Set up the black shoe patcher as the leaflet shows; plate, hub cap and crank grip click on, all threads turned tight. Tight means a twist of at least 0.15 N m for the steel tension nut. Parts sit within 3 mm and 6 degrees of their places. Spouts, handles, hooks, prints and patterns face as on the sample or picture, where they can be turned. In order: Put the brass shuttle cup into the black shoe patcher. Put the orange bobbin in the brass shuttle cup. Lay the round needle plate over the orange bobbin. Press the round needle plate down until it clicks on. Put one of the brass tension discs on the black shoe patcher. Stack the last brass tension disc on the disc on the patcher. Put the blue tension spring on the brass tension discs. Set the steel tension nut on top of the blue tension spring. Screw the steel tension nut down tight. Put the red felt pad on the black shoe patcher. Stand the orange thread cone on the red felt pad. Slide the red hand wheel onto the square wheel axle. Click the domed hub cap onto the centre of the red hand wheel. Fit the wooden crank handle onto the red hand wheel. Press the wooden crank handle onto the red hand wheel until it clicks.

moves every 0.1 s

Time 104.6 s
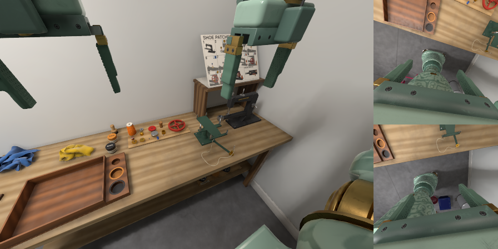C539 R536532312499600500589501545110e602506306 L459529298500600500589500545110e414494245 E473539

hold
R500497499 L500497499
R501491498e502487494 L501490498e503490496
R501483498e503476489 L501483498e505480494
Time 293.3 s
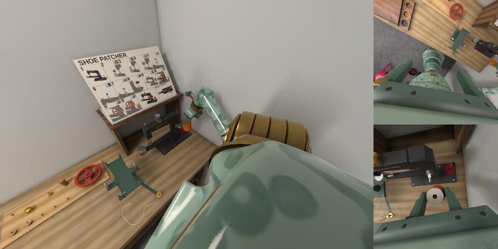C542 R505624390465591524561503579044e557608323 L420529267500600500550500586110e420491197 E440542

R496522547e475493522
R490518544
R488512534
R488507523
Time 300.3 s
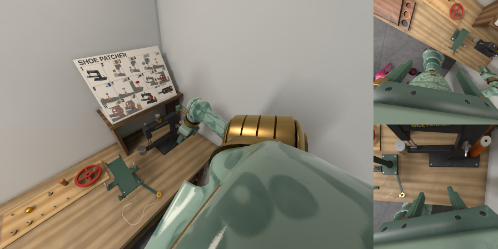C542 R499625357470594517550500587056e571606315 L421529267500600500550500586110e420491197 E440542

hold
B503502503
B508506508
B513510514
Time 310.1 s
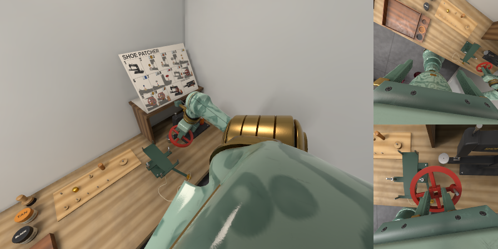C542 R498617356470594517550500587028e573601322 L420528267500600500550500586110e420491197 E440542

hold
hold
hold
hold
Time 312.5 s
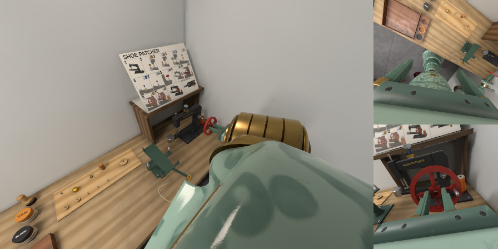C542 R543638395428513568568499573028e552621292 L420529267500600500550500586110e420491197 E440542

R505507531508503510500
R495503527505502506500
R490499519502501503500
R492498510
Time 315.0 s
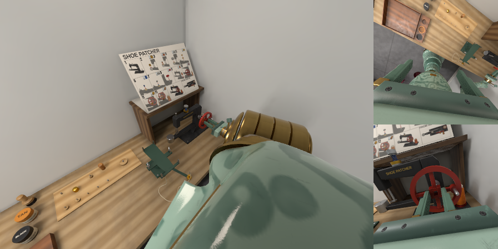C543 R536640410429499571571500571028e547618308 L421529267500600500550500586110e420491197 E440542

R495498503
R495498503501500500500
R496498502
R496498503
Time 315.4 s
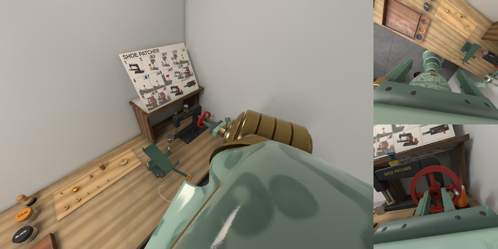C543 R534640412429499571571499571028e546618309 L421529267500600500550500586110e420491196 E440542

R496498503
R496498503
R496498503
R496498504
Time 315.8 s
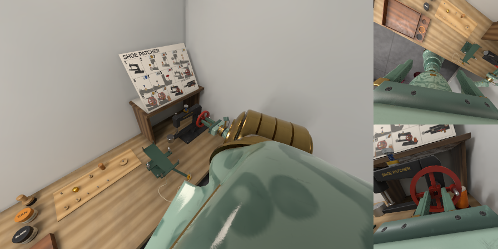C543 R532639413429499571571499571028e545618310 L421529267500600500550500586110e420491196 E440542

R497499504
R497499503
R496499503
R496498503
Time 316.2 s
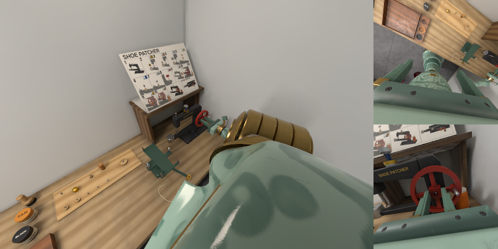C543 R531640415429499571571499571028e544617312 L420529267500600500550500586110e420491196 E440542

R495498503
R495498503
R496498503
R496498503
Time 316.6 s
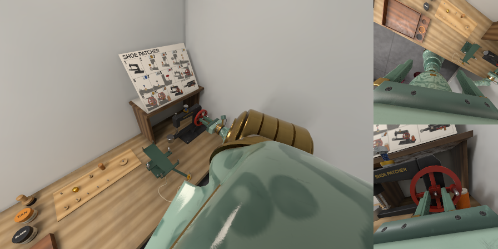C543 R529639417429499571571499571028e543617313 L421529267500600500550500586110e420491196 E440542

R496498503
hold
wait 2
R499499500
hold
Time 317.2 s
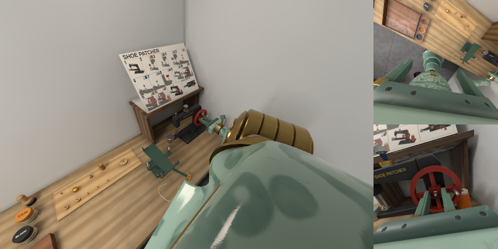C542 R529639418429499571571499571028e543616314 L420529267500600500550500586110e420491197 E440542

R499499500
hold
R500499500
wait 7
R500499500500500500510
hold
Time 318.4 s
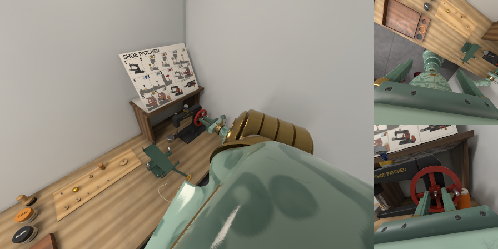C542 R529639418429499571571499571038e543616314 L421529267500600500550500586110e420491197 E440542

R500500499
hold
hold
hold
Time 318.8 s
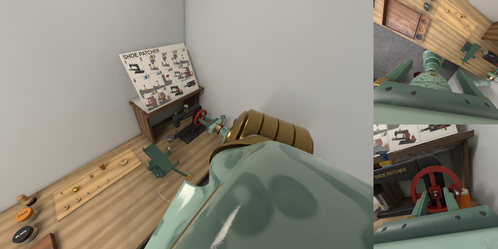C542 R529639417429499571571499571038e543616314 L421529267500600500550500586110e420491197 E440542

hold
hold
hold
hold
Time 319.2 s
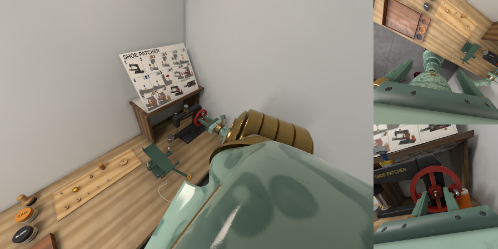C542 R529639417429499571571499571038e543616314 L421529267500600500550500586110e420491197 E440542

R508499492
R515499482499500499500
R517496471497499497500
R514493465495497494500
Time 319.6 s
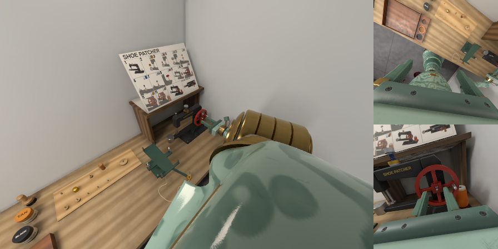C543 R534639410429503570570499571038e546619306 L421529267500600500550500586110e420491197 E440542

R500491467493496490500
R486489472491495487500
R481488475489494487500
R480488475489494487500e515499481
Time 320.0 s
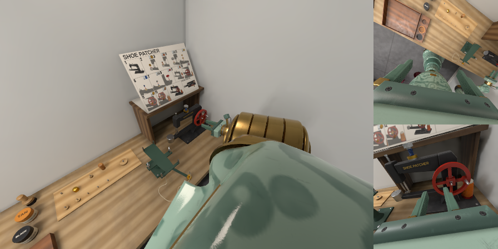C542 R530635397427525563565497576038e553621291 L421529267500600500550500586110e420491197 E440542

R480488475489494486500e516497487
R480488475489493486500e519495492
R480488475489493486500
R481488475489494486500
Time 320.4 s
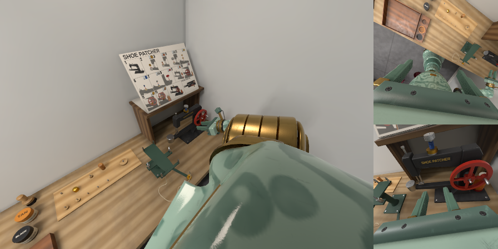C542 R523630387429547553559497581038e561619287 L421529267500600500550500586110e420491197 E440542

R482488476490494487500
R484489478490494489500
R488492484492496491500e515491513
R492495490495497494500
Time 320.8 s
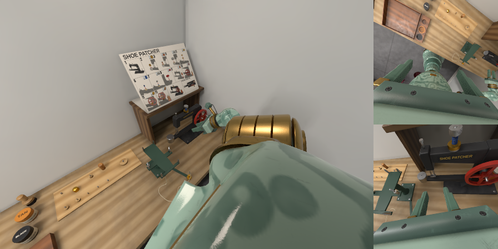C542 R515625376438568538552499585038e569615291 L420529267500600500550500586110e420491197 E440542

R496497495
hold
hold
hold
B501501501
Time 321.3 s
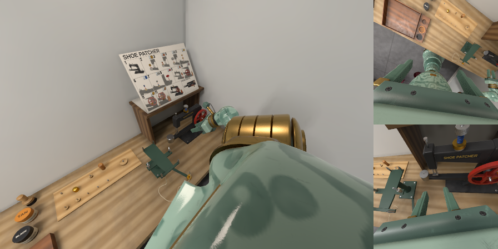C542 R514625375439570536550500586038e571614292 L420529267500600500550500586110e420491197 E440542

B505505505
B510511509
R498499499500500499500 B515517513
B519521518
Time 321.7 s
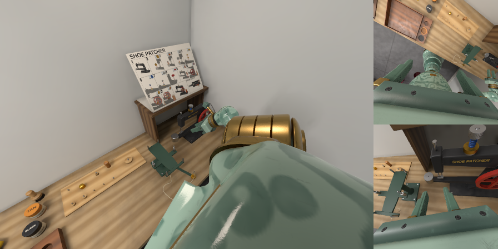C543 R514625375439570536550500586038e570614292 L420529267500600499550501586110e420491196 E440542

B523525522
B526529524
B528532526
B530534528
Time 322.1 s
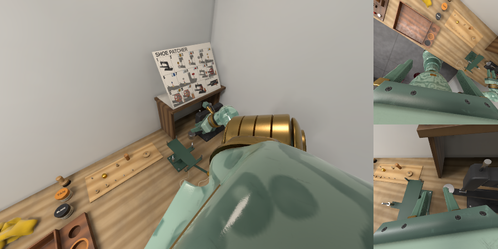C543 R514625375439571536550500586038e571614292 L420529267500600500550500586110e420491196 E440542

B531534528
B530534527
B528532527
B526530525
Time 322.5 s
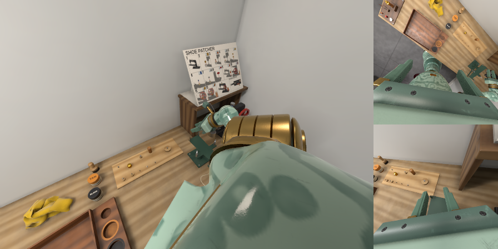C543 R514625375439571536550499586038e571614292 L421529267500600500550500586110e420491197 E440542

B524527522
B521523519
B516517515
B511512510
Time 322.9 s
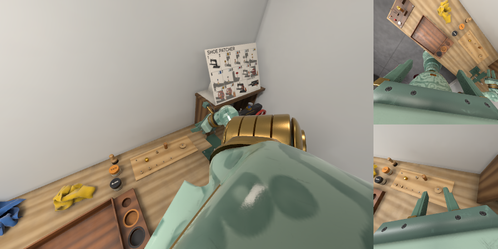C542 R514625375439571536550499586038e572614293 L421529267500600500550500586110e421491197 E440542

B506507506
hold
hold
hold
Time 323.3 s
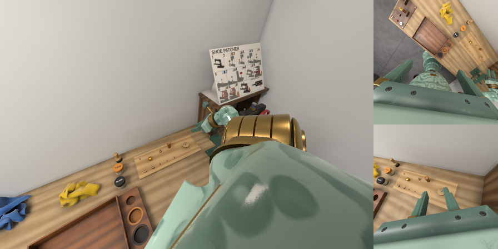C542 R514625375439571536550499586038e571614292 L420529267500600500550500586110e420491197 E440542

hold
hold
hold
hold
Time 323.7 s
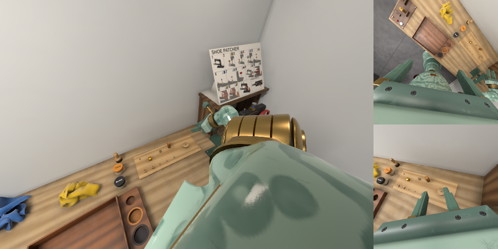C542 R514625375439571536550499586038e571614292 L420529267500600500550500586110e420491197 E440542

R491504498498502498495
R480509496495504495500
R470514493492506493500
R463518491490508491500e478507518
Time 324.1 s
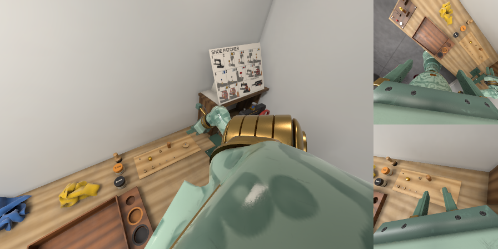C542 R506629374446577534555502583033e568615296 L420529267500600500550500586110e420491197 E440542

R460519491490509490500e471508521
R459519490490509490500e467506522
R458519489489509490500e462505522
R458519489489509490500e457504520
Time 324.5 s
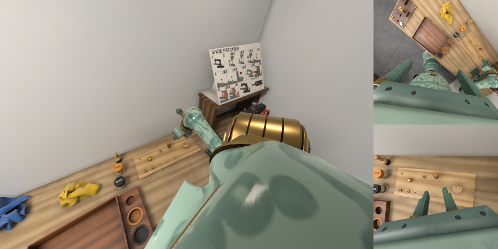C542 R488638369463589528567505574033e553618305 L421529267500600500550500586110e420491197 E440542

R459518490489509490500e452503516
R459518489489509490500
R458518488489509490500
R458518488489509490500
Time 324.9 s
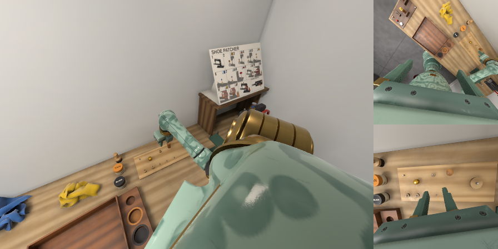C542 R470646365482597517578504563033e531618311 L420529267500600500550500586110e420491197 E440542

R458518488489509490500
R460520489490509491500
R467527491492508493500
R475533492494505495500
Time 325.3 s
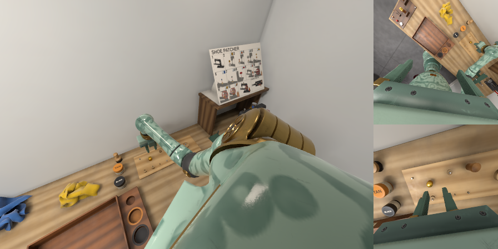C542 R453656361497600503586501551033e510613314 L421529267500600500550500586110e420491197 E440542

R487530495497503497500
R496522498
R500512500
R501504500500500501500
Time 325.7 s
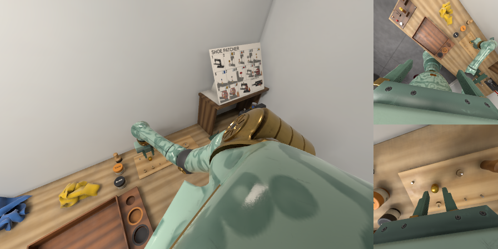C542 R449666360501600501587499549033e506611315 L420529267500600500550500586110e420491197 E440542

hold
hold
hold
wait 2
R499507499
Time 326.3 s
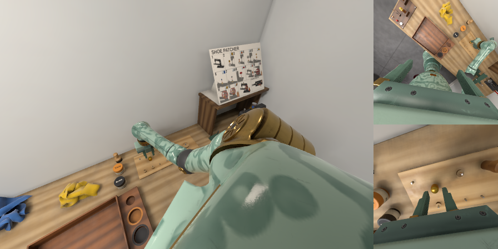C542 R449667360500600500587500549033e507611315 L420529267500600500550500586110e420491197 E440542

R498515497499500501500
R499517498
R500514499
R500508500
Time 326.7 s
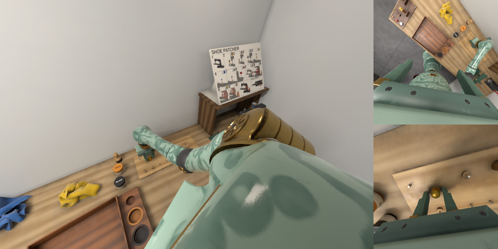C542 R449674359500600499587501549033e506611316 L420529267500600500550500586110e420491197 E440542

hold
hold
hold
R501499500500500500478
hold
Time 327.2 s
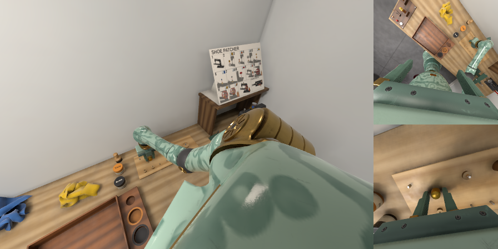C542 R449674359499600499587501549028e506611316 L420529267500600500550500586110e420491197 E440542

hold
R500500499
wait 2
R500489500
R501477500
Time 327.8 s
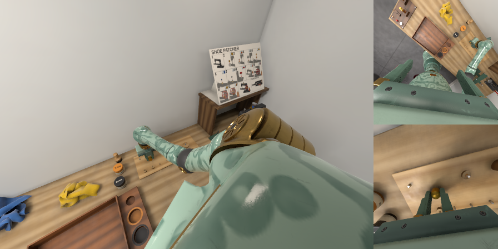C542 R449672359499600500587501549022e507611316 L420529267500600500550500586110e420491197 E440542

R505466501501499501500
R511459502503498502500
R521461505505495504500
R531467508507493507500
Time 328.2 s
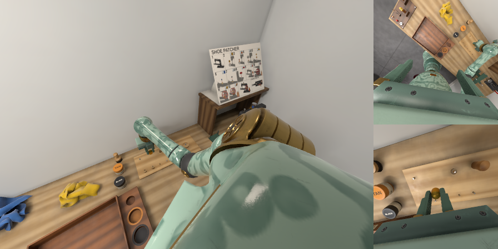C542 R453656360495600504585502552022e511614313 L421529267500600500550500586110e420491197 E440542

R538474510509492509500
R540479511510492509500
R540480511510491509500
R541480510510491510500
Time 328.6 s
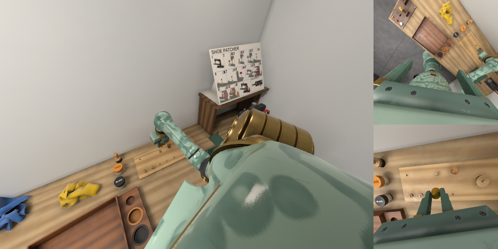C542 R470646364480596517577505563022e531619310 L420529267500600500550500586110e420491197 E440542

R541480510510491510500
R540479510511491510500
R540479510511491510500
R540479510510492509500
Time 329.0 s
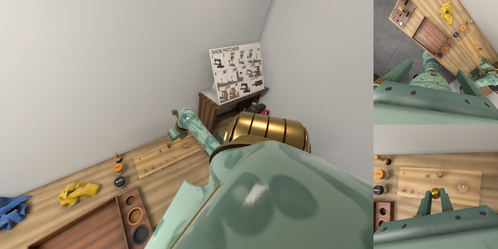C542 R488637368462588527566506575022e554618305 L420529267500600500550500586110e420491197 E440542

R540479509510492509500
R540479509511491510500
R538480508510492509500e524494478
R534482507509493508500
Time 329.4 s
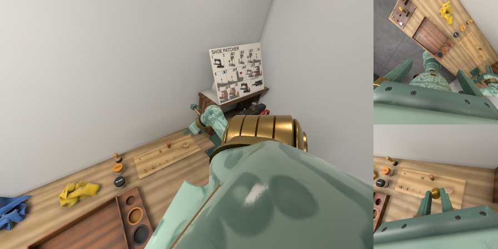C542 R505627372446577533555503583022e569614297 L420529267500600500550500586110e420491197 E440542

R525487506507495506500
R516492504504497504500
R508496501502498502500
hold
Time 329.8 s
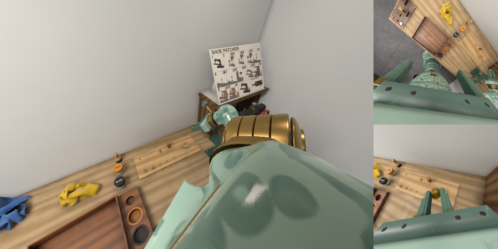C542 R513623374439571535550501587022e573613293 L420529267500600500550500586110e420491197 E440542

R500500500
hold
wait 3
R501499499
hold
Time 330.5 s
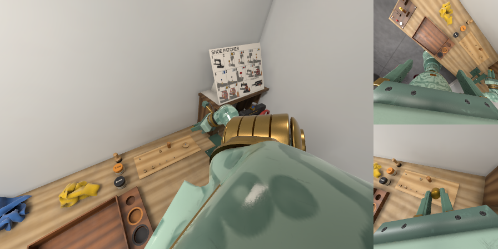C542 R513623374439571535550500587022e573613293 L420529267500600500550500586110e420491197 E440542

hold
R500500500
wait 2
B499496494
B497490483
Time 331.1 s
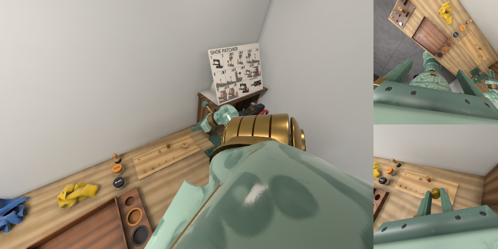C542 R513623374439571535550500587022e573613294 L420529267500600500550500586110e421491196 E440542

B495483471
B493476460
B491470451
B489466443
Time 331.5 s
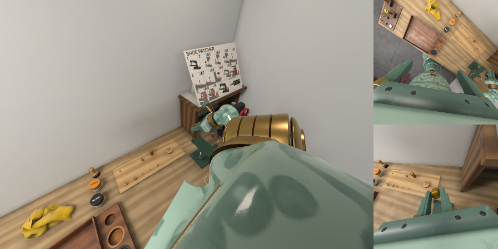C542 R513623374439571535550500587022e570613293 L421529267500600500550500586110e420492193 E440542

B488463438
B488462436
B488462436
B488462437
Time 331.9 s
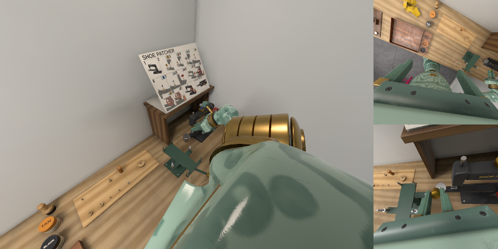C543 R513624374439571535550500587022e570613292 L420529267500600499550500586110e419491193 E440542

B489465441
B490469447
B492473455
B494479466
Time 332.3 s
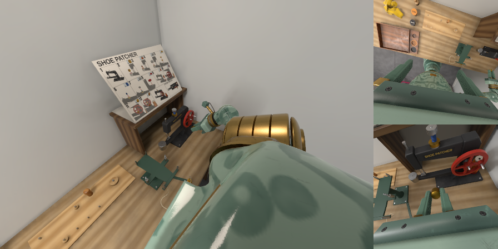C543 R513624374438571535550501587022e571613292 L420529267500600499550501586110e419491194 E440542

B496486477
B498494489
hold
hold
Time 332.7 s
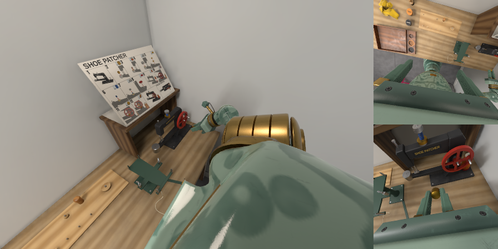C542 R513623374438571535550500587022e573613293 L420529267500600500550500586110e420491197 E440542

hold
hold
hold
hold
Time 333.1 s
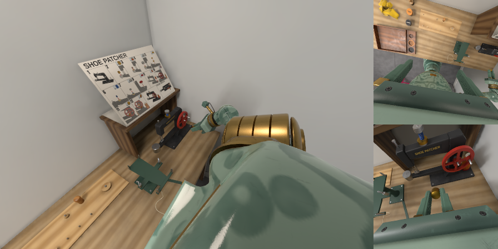C543 R513624374438571535550500587022e573613293 L420529267500600500550500586110e420491196 E440542

hold
hold
hold
R500502504502500503500
